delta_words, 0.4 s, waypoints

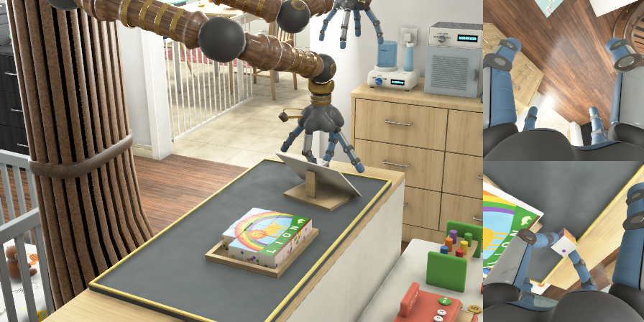R 205 745 1835, -1 100 0, 67 1 74, 36, tips 0 -27 179, 136 0 165, 0 28 180, -139 0 164. L 384 512 2457, 0 100 0, -39 0 -92, 195, tips 0 110 179, 110 0 179, 0 -110 179, -110 0 179. Base. Camera 801, -1 37 93, 100 4 0

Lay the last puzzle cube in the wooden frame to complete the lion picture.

R left 4 up 6 near 6 cw 14 close 15t500504499i496500503m500494498r504500502 L right 0 B500500500
